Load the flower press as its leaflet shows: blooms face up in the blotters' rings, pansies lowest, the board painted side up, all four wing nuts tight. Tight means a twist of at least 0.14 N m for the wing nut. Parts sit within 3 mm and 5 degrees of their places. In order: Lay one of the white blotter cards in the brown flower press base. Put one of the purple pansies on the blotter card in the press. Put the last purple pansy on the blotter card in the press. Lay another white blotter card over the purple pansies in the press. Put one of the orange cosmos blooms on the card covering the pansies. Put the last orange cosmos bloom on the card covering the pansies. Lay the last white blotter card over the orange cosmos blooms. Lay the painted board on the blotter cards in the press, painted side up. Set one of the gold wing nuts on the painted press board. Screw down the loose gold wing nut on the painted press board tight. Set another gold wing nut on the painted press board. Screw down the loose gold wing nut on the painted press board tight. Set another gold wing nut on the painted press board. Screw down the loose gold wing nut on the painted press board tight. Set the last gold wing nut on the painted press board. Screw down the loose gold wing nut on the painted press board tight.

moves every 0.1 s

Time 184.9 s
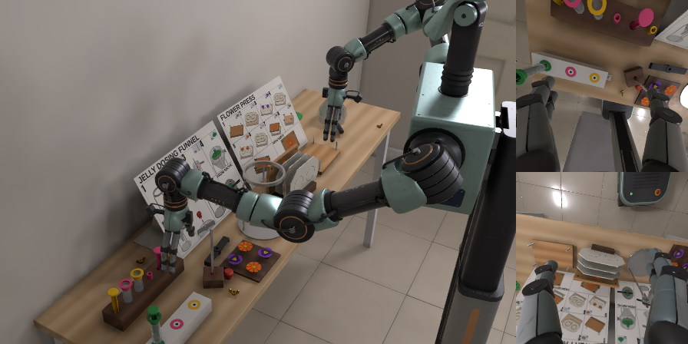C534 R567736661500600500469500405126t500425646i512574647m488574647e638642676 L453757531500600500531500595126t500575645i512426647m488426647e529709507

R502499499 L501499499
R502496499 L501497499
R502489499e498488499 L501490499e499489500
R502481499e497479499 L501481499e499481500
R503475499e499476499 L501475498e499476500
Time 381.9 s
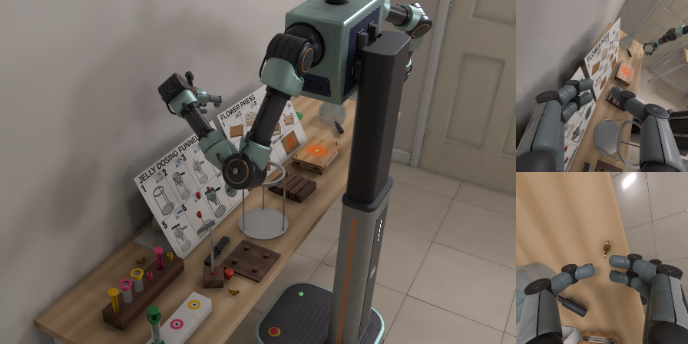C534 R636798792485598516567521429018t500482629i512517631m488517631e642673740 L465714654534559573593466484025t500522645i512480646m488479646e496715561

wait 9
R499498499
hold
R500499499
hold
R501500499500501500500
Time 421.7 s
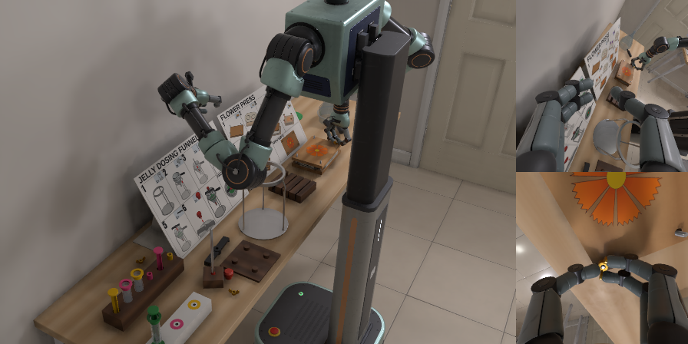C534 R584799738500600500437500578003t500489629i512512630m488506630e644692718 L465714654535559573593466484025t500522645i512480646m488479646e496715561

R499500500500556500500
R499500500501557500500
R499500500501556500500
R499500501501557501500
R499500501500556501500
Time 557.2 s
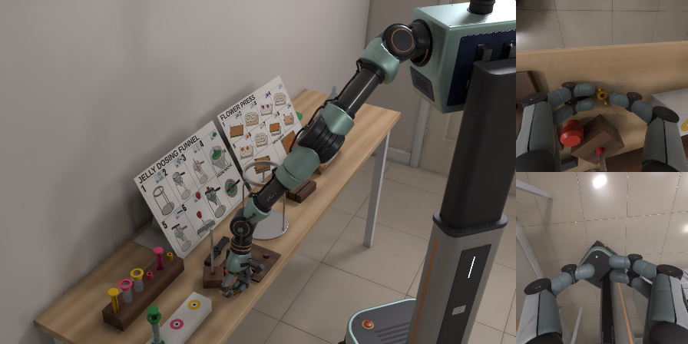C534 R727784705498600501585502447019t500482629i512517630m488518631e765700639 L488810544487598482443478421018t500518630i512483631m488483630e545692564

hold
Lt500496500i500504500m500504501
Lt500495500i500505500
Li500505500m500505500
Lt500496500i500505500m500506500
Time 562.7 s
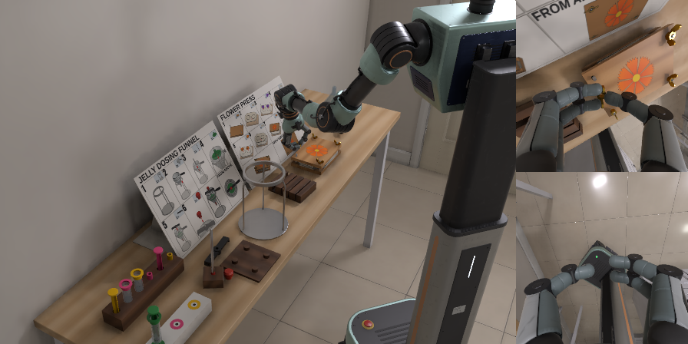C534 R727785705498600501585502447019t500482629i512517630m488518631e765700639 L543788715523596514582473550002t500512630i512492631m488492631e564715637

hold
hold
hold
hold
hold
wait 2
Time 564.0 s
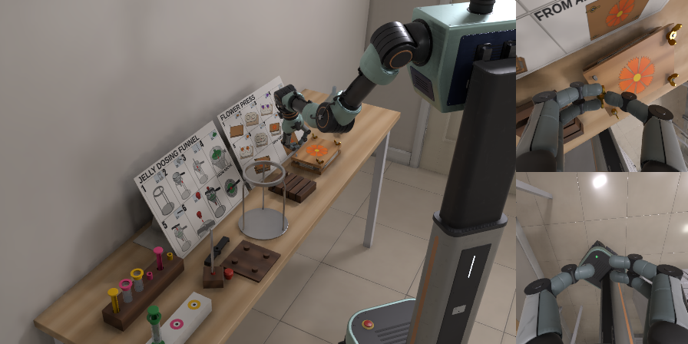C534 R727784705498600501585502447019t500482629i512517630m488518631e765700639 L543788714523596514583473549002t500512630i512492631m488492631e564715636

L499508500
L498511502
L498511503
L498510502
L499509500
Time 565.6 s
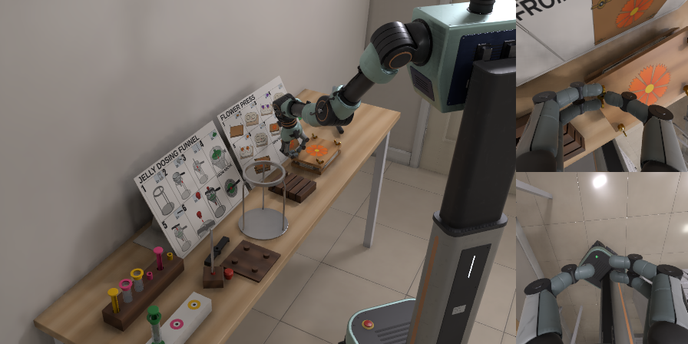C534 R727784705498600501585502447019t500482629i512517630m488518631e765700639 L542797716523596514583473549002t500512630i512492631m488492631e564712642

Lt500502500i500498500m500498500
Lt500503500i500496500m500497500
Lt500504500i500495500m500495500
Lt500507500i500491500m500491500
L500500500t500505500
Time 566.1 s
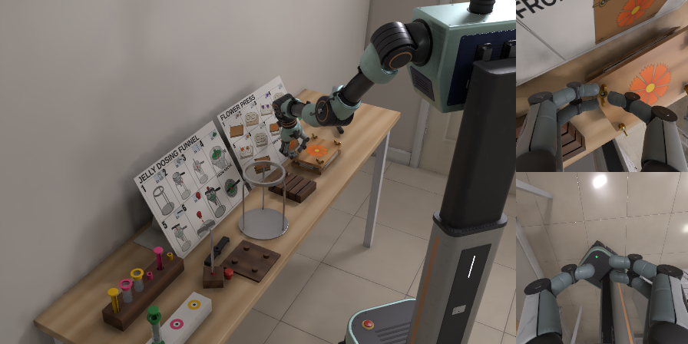C534 R727784705498600501585502448019t500482629i512517630m488518631e765700639 L542797716523596514583473549012t500517630i512487631m488487631e564712642

hold
hold
hold
L500498499499500502500t500499500
L500498499497500506500
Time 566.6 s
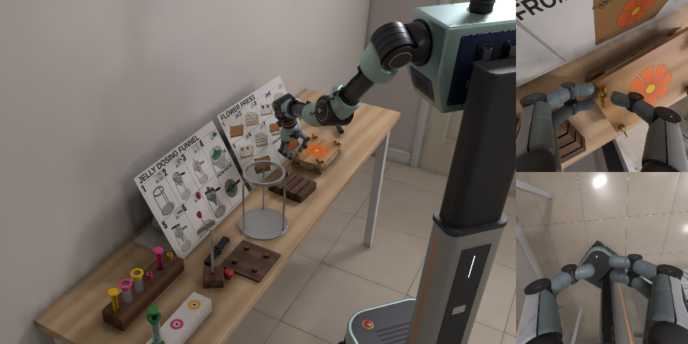C534 R727784705498600501585502447019t500482629i512517630m488518631e765700639 L542797716522597513583474550020t500520630i512482631m488482631e564712643

L501499499495500509500
L501499499493500512500
L501499499493500512500
L501498500494500511500
L500499500495500508500
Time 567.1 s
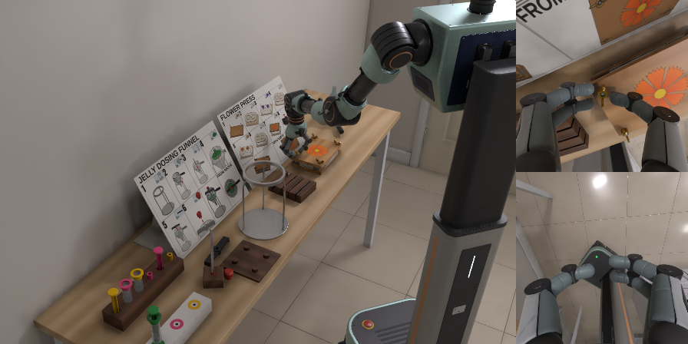C534 R727785705498600501585502447019t500482629i512517630m488518631e765700639 L542797716504600502586496551019t500519630i512482631m488482631e570713645

hold
hold
hold
L500501499500477500500t500496500i500504500m500504500
L501503500500458500500t500498499i500502499m500502499
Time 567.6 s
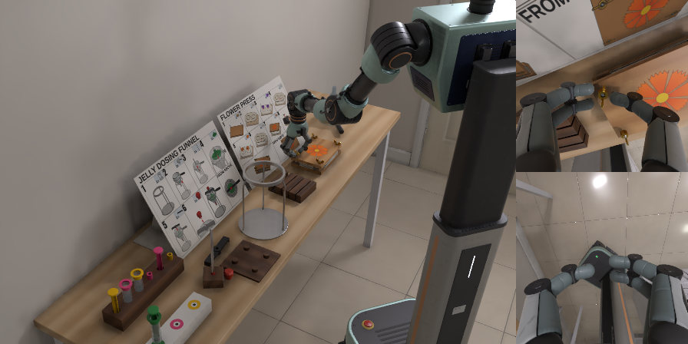C534 R727784705498600501585502447019t500482629i512517630m488518631e765700639 L542798716500600500579500561018t500518630i512483631m488483631e571712647

L501502500500467500500t500497500i500503500m500503500
L500500500500487500500t500496500i500505500m500505500
hold
Lt500496500i500505500m500500499
Lt500501500i500505500m500499499
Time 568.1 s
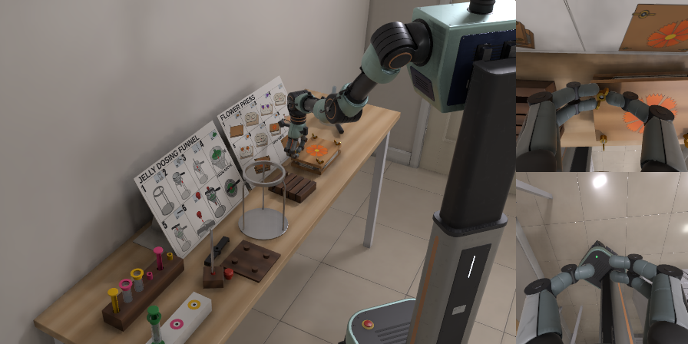C534 R727784705498600501585502447019t500482629i512517630m488518631e765700639 L542798716500600500558500582009t500514630i512488631m488486631e571712648

Li500505500
Li500505500
Lt500499499i500500499m500501500
Lt500495497i500502498m500504498
Lt500491495i500505496m500507496
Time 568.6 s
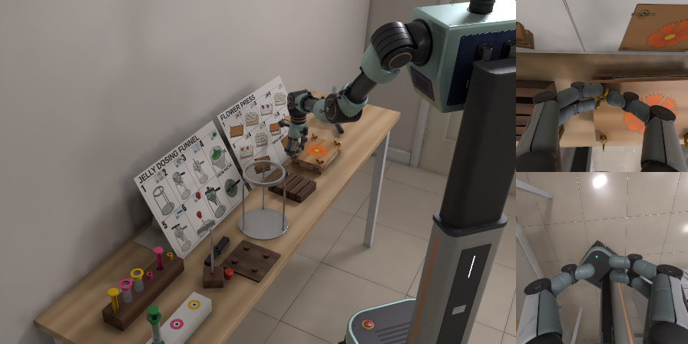C534 R727784705498600501585502447019t500482629i512517630m488518631e765700639 L542798716500600500558500581007t500513629i512493630m488485631e571712648

Lt500493497i500504498m500506497
L500499498500504500500t500496499i500502500m500504499
L500499498500523500500t500496498i500502499m500505498
L500499498500545500500t500495498i500503499
L500500497500555500500t500494497i500504498
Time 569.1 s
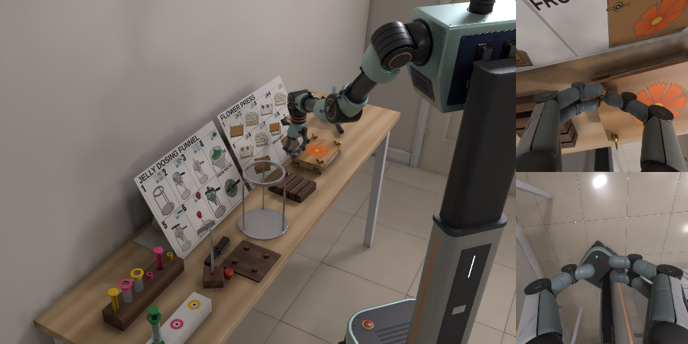C534 R727785705498600501585502447019t500482629i512517630m488518631e765700639 L542798716500600500575500566003t500511629i512494630m488488630e571712648

L500500497500558500500t500493496i500506497m500504498
L500500497500559500500t500492495i500506496m500505497
L499500497500558500500
L499500497500558500500t500491495i500508496m500506498
L498500497500558500500
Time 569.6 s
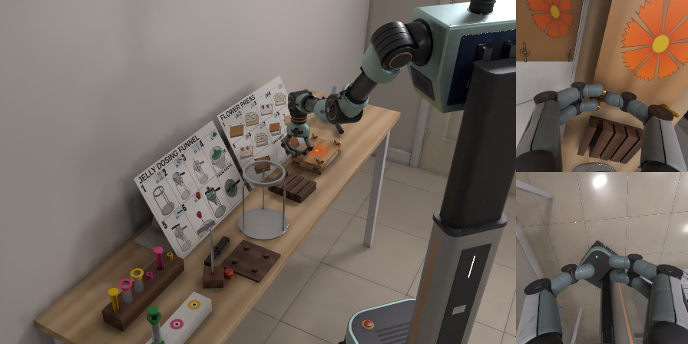C534 R727785705498600501585502447019t500482629i512517630m488518631e765700639 L543798716500600500595500468003t500511629i512494630m488488630e572712647

L498500497500559500500
L498500498500558500500
L497500498500558500500
L497500498500559500500
L497500499500558500500
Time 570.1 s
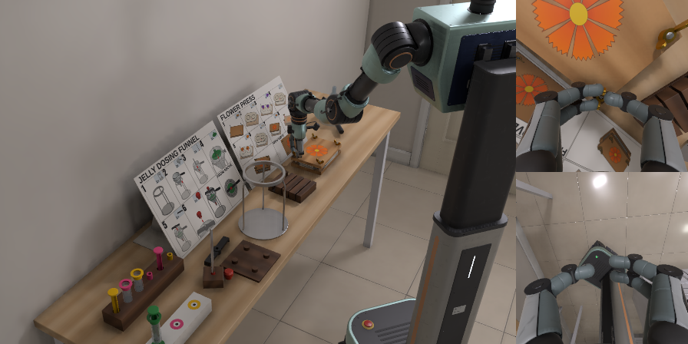C534 R727785705498600501585502447019t500482629i512517630m488518631e765700639 L543798716500600500508500400003t500511629i512494630m488489630e572712647

L497500499500559500500
L497500500501558500500
L497500500501558500500
L497500500500558500500
L498500501500558500500
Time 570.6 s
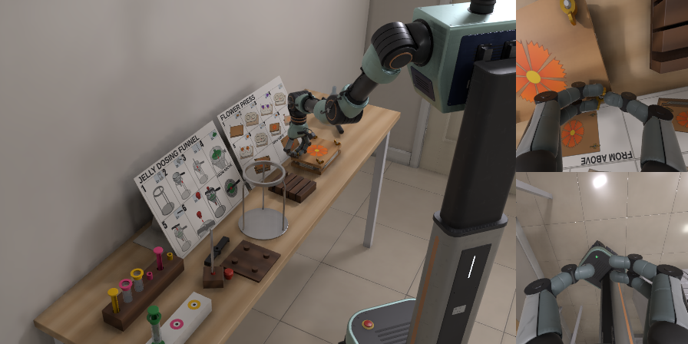C534 R727784705498600501585502447019t500482629i512517630m488518631e765700639 L542798715500600500417500445003t500511629i512494630m488489630e571712647

L498500501500558500500
L499500501500557499500
L499500501500558499500
L500500501501558500500
L500500501501559500500
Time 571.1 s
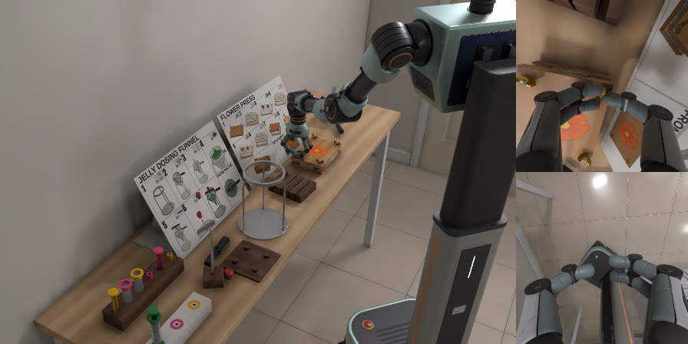C534 R727784705498600501585502447019t500482629i512517630m488518631e765700639 L542798716500600500411500545003t500511629i512494630m488489630e571712647

L500500500500555500500t500493496i500507496m500504498
L501500500500535500500t500498499i500502499m500501500
L501500500500514500500t500501500i500499500m500499500
Lt500502500i500498500m500498500
Lt500504500i500496500m500496500
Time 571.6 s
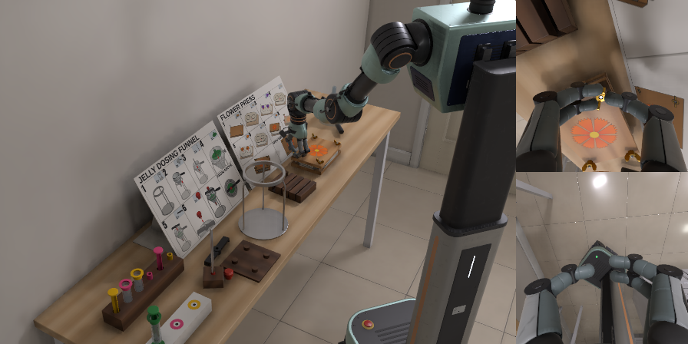C534 R727784705498600501585502447019t500482629i512517630m488518631e765700639 L542798716499600500446500584005t500512629i512493630m488487630e571712648

Lt500504500i500496500m500496500
hold
Lm500501500
Li500496500m500501500
hold
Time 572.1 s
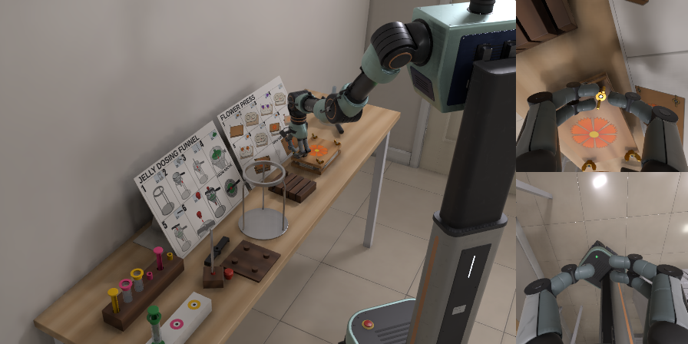C534 R727784705498600501585502447019t500482629i512517630m488518631e765700639 L542799716500600500446500584012t500516629i512487630m488485630e571712648

hold
hold
L499499498500476500500t500504500i500495500m500496500
L499499498500453500500t500511501i500488500m500489500
L499499498500442500500
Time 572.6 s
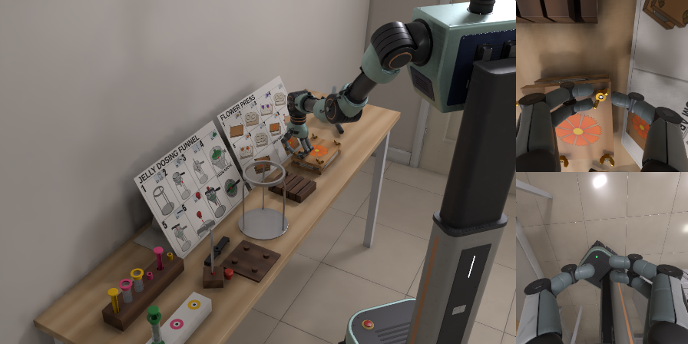C534 R727784705498600501585502447019t500482629i512517630m488518631e765700639 L542799716500600499415500553026t500523630i512479630m488479630e571712648

L500499499501443500500
L500499499501442500500
L500500498500442500500
L500499498500441500500t500500499
L500499498500442500500
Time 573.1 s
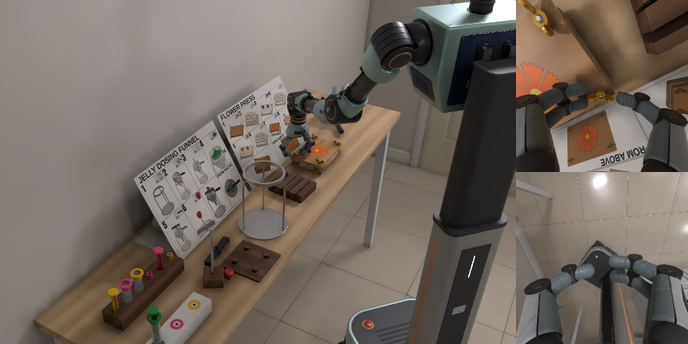C534 R727784705498600501585502447019t500482629i512517630m488518631e765700639 L542799716500600500412500453036t500527629i512474630m488474630e571712647

L500499498500443500500
L500499499500442500500
L500499499500441500500
L501499499500442500500
L501499499500443500500
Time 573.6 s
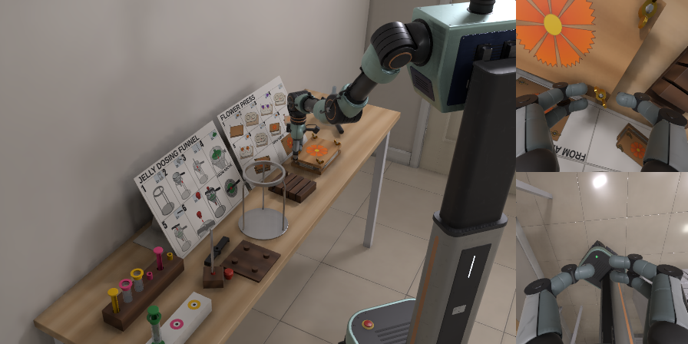C534 R727784705498600501585502447019t500482629i512517630m488518631e765700639 L542799716500600499497499400036t500527629i512474630m488474630e571712647

L501499499500442500500
L500499499501441500500
L500499499501442500500
L500500499500443500500
L500500499500442500500
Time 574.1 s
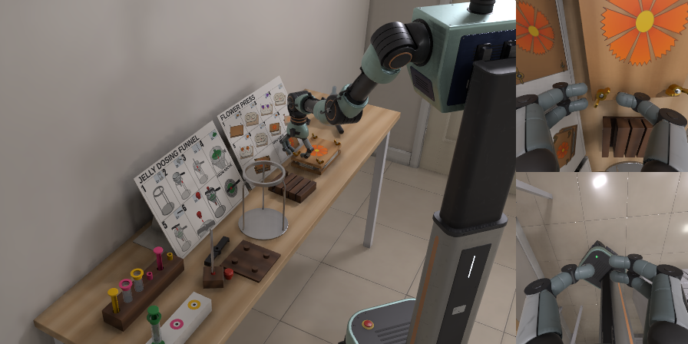C534 R727784705498600501585502447019t500482629i512517630m488518631e765700639 L542799716500600500580500440036t500527629i512474630m488474630e571712647

L500499500500442500500
L500499499500441500500
L500499499500441500500
L500499499500442500500t500496500i500504500m500504500
L500499500500442500500t500495500i500505500m500505500
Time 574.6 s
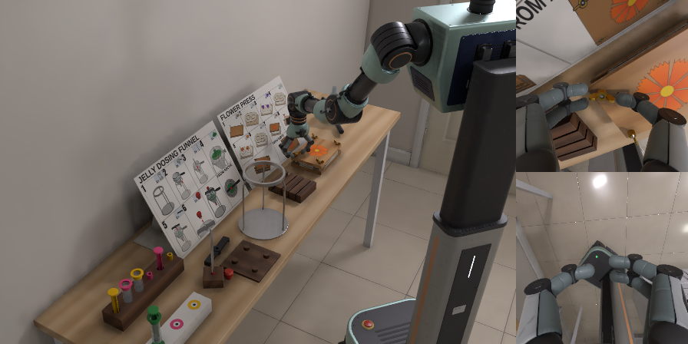C534 R727784705498600501585502447019t500482629i512517630m488518631e765700639 L542799716500600500586500550032t500525629i512475630m488476630e571712647

L499499500500442500500m500505500
L499499499500443500500i500505500m500505500
L499499499500442500500t500494500i500505500m500505500
L500499499500441500500t500493500m500505500
L500499499500446500500t500497500i500505500m500505500
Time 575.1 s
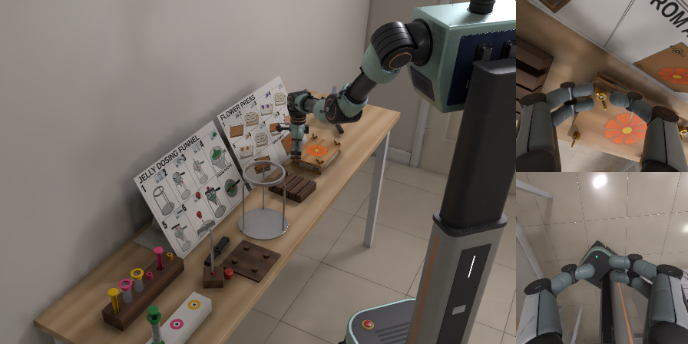C534 R727784705498600501585502447019t500482629i512517630m488518631e765700639 L542799716500600500500500600017t500517629i512482630m488483630e571712647

L500499499500465500500t500498500i500504500m500505500
L500499498500486500500t500498500i500504500m500505500
Lt500497500i500505500m500505500
Lt500496500m500505500
Lt500496500i500505500m500505500
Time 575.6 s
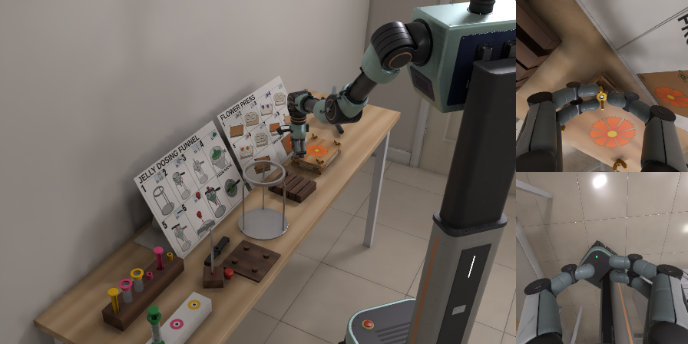C534 R727784705498600501585502447019t500482629i512517630m488518631e765700639 L542799716500600500479500598008t500515629i512488630m488490631e571712647

Lt500496500i500505500m500505500
Lt500502500i500502500m500505500
Lt500498497i500502498m500502498
Lt500494495i500504496m500504496
L499500500500504500500t500491495i500505496m500504496
L499499500500524500500i500505497
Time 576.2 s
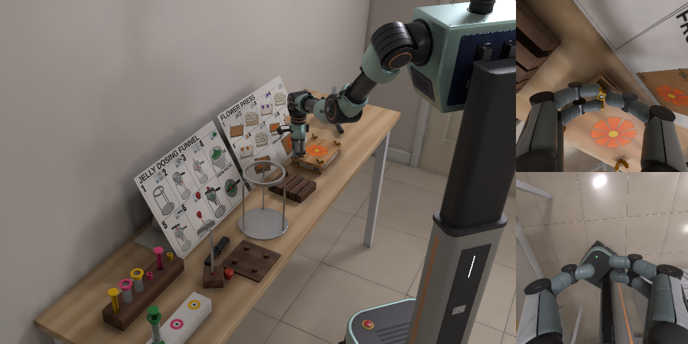C534 R727784705498600501585502447019t500482629i512517630m488518631e765700639 L542799716500600500484500599003t500512628i512490630m488493630e571712647

L500499499500545500500i500506498m500505498
L500499499500556500500t500492496i500507497m500506497
L500499498500558500500i500508496
L500499498500557500500m500507496
L500499498500557500500t500491496i500508496
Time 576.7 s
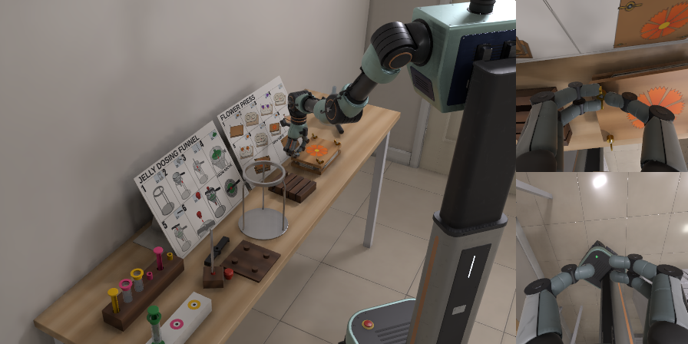C534 R727785705498600501585502447019t500482629i512517630m488518631e765700639 L542799716500600500575500566003t500512629i512490630m488493630e572712647

L500499498500558500500
L500500498500558500500
L499500498500559500500
L499500498500559500500
L499500498500558500500
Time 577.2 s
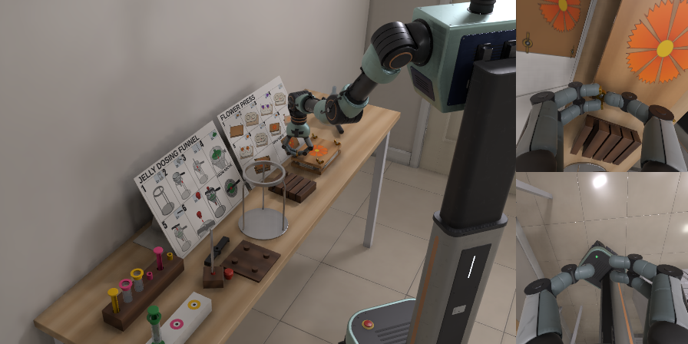C534 R727785705498600501585502447019t500482629i512517630m488518631e765700639 L542799716500600500597500477003t500512629i512490630m488493630e572712647

L499500498500558500500
L499500498500557500500
L499500498500558500500
L499500498500559500500
L499500499500559500500
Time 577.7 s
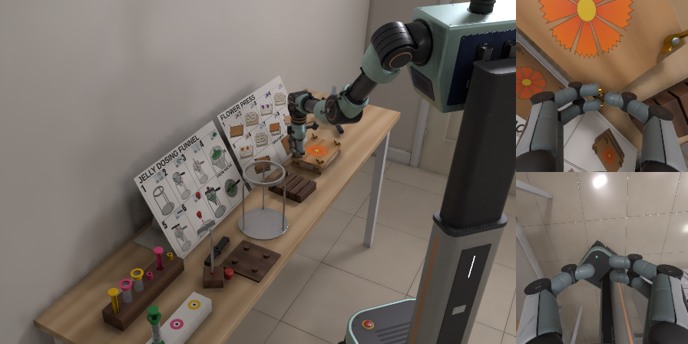C534 R727785705498600501585502447019t500482629i512517630m488518631e765700639 L542799716500600500517500401003t500512629i512490630m488493630e572713647

L499500499500558500500
L499500499500557500500
L499500499500559500500
L499500499500559499500
L499500499500557499500
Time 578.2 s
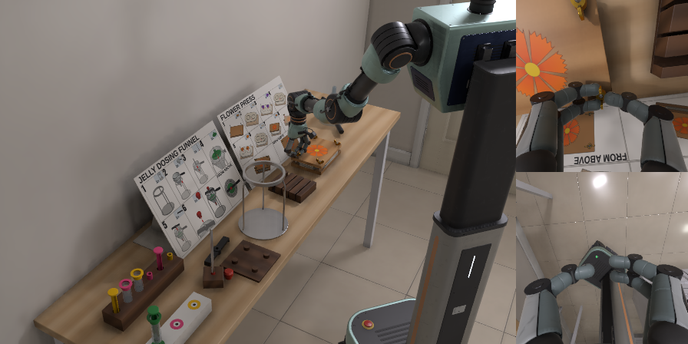C534 R727785705498600501585502447019t500482629i512517630m488518631e765700639 L542799716500600499423500437003t500512629i512490630m488493630e571712647

L499500499500557500500
L499500499501558500500
L499500499500558500500
L499500499500559500500
L500500499500558500500
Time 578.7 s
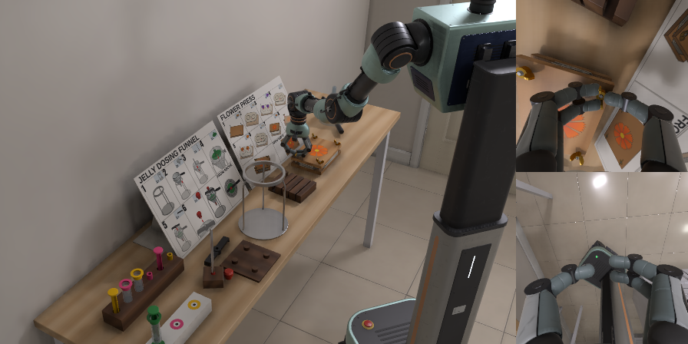C534 R727785705498600501585502447019t500482629i512517630m488518631e765700639 L542799716499600500407500536003t500511629i512490630m488493630e571712648

L500500499500558499500
L500500499500554499500t500494497i500507496m500506497
L500500499500536500500t500498499i500502499m500502499
Lt500501500i500499500m500499500
Lt500502500i500498500m500498500
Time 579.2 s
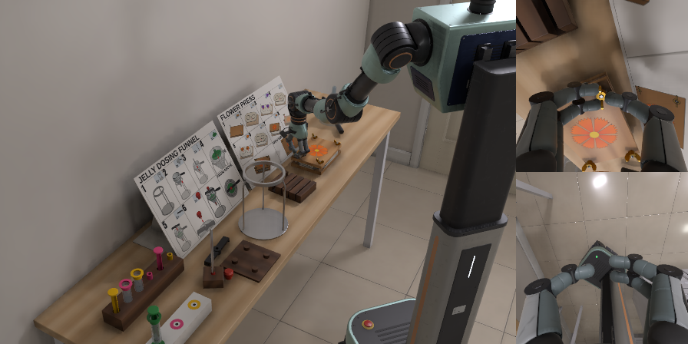C534 R727785705498600501585502447019t500482629i512517630m488518631e765700639 L542799716499600500446500584004t500512629i512489631m488492630e571712648

Lt500503500i500497500m500496500
Lt500504500i500496500m500495500
L499499499i500497500
Lm500496500
Lt500500501
hold
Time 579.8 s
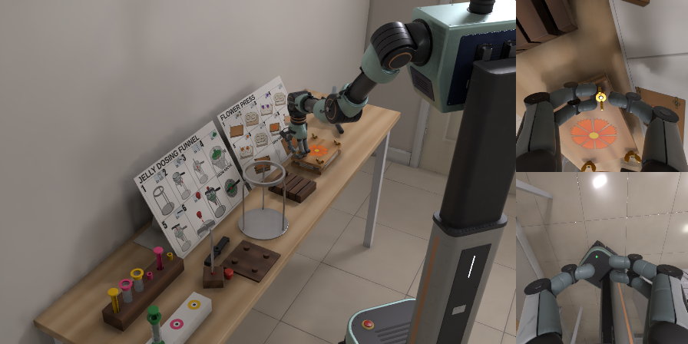C534 R727784705498600501585502447019t500482629i512517630m488518631e765700639 L542799716499600500445500584014t500517630i512485631m488486630e571712648

Lt500499500
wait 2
L500499499500477500500t500508500i500492500m500492500
L500499498500454500500t500512501i500489500m500488500
L500499498500443500500m500490500
L500499498500443500500
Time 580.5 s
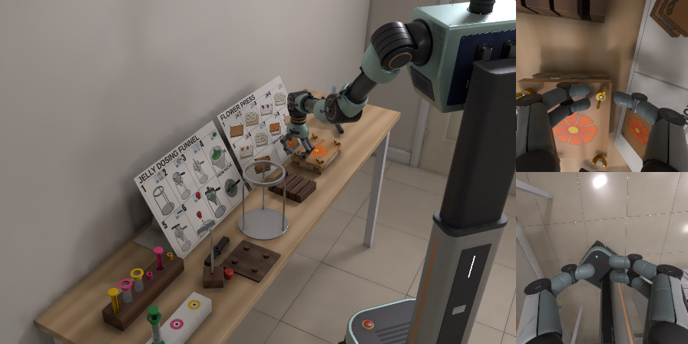C534 R727784705498600501585502447019t500482629i512517630m488518631e765700639 L542799716500600499410500544032t500526630i512476631m488476630e571712648

L500499499501443500500t500502500
L499499499501443500500t500500499
L499500498500442500500
L500499498500442500500
L501499498500442500500
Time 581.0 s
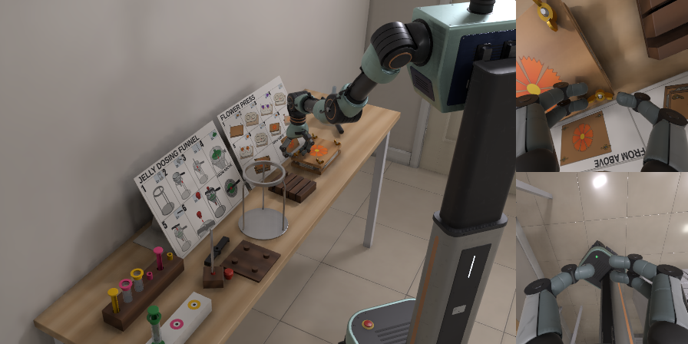C534 R727784705498600501585502447019t500482629i512517630m488518631e765700639 L542799716500600500417500445036t500527629i512474631m488474630e571712647

L501499498500442500500
L500499499500443500500
L500499499500442500500
L500499499500442500500
L501499499500442500500
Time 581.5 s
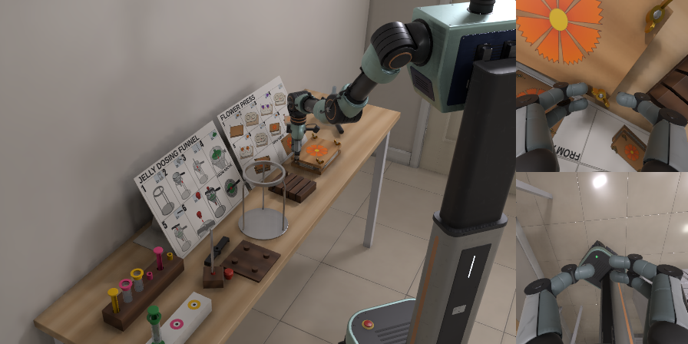C534 R727784705498600501585502447019t500482629i512517630m488518631e765700639 L542799716500600499506499400036t500527629i512474631m488474630e571712647

L501499499501441500500
L500499499501442500500
L500500499500443500500
L500499499500442500500
L500499500500442500500
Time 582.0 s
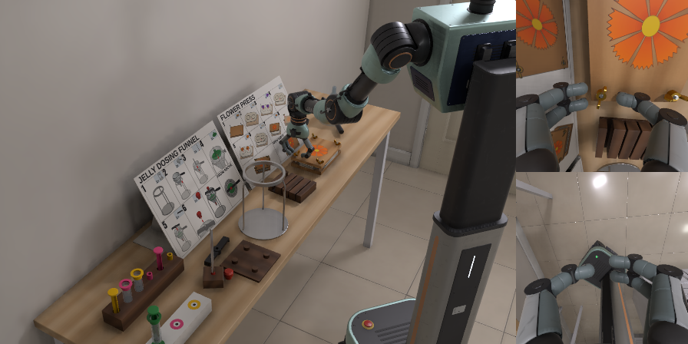C534 R727784705498600501585502447019t500482629i512517630m488518631e765700639 L542799716500600500590500456036t500527629i512474631m488474630e572712647

L500499499500442500500
L500499500500443500500
L500499499500443500500
L500499499500443500500
L499499499500443500500t500496500i500504500m500504500
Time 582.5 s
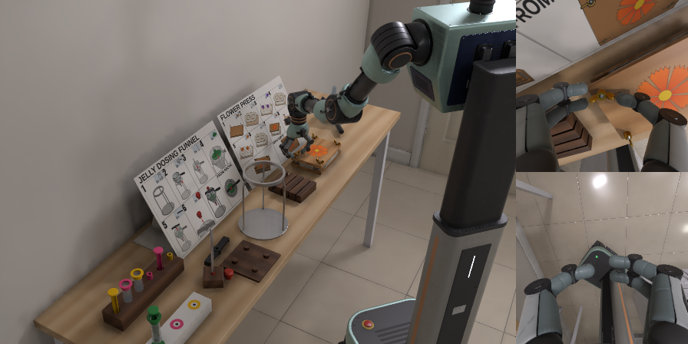C534 R727784705498600501585502447019t500482629i512517630m488518631e765700639 L542799716500600500588500547036t500527629i512474631m488474630e571712647

L499499499500442500500t500497499i500502499m500502499
L499499499500442500500t500497500i500503500m500503500
L500500499500442500500t500490500i500505500m500510500
L500499499500445500500t500497501m500504501
L500499499500465500500t500498500i500505500m500505500
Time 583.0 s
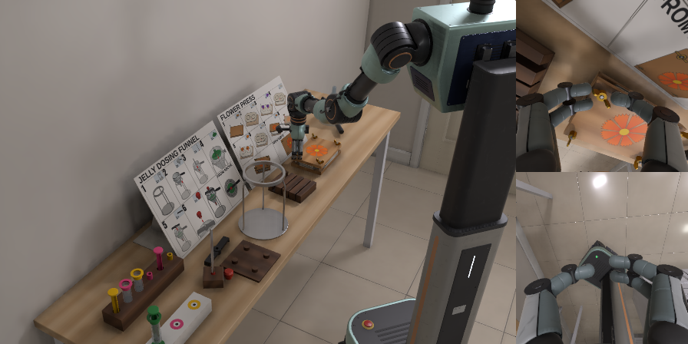C534 R727784705498600501585502447019t500482629i512517630m488518631e765700639 L542799716500600500494500600021t500519629i512480631m488482631e571712647

Lt500499500i500505500m500505500
Li500505500
Lt500497500i500505500m500505500
Lt500496500i500500499m500505500
Lt500496500i500499500m500505500
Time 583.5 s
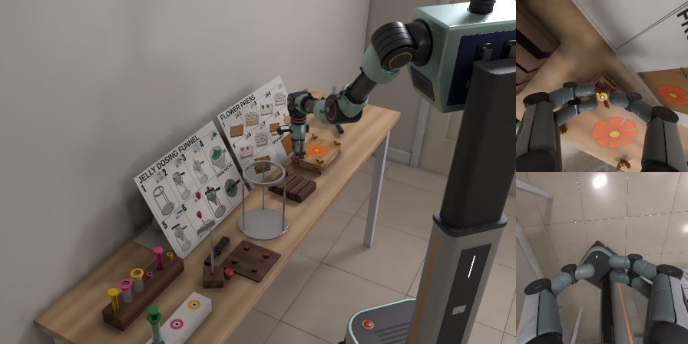C534 R727784705498600501585502447019t500482629i512517630m488518631e765700639 L542799716500600500482500598015t500518630i512484631m488487631e571712647

Lt500496500m500505500
Lt500496500m500505500
Lt500496500m500505500
Lt500499499i500503499m500501499
Lt500496496i500506497m500504497
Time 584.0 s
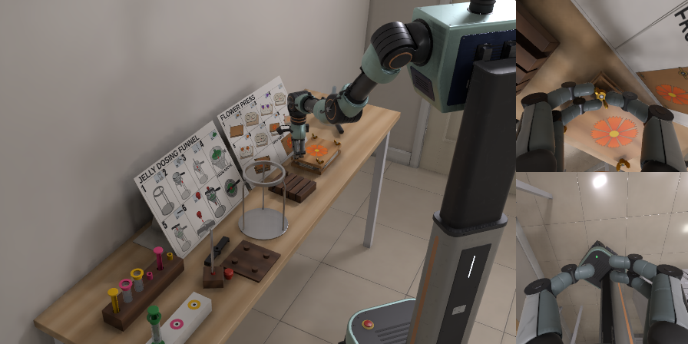C534 R727784705498600501585502447019t500482629i512517630m488518631e765700639 L542799716500600500483500598008t500513630i512483631m488493631e571712647

Lt500493494i500509495m500506495
Lt500492495i500508496
L499499499500504500500t500492496i500508497m500506497
L499498499500523500500
L499499498500544500500t500492496
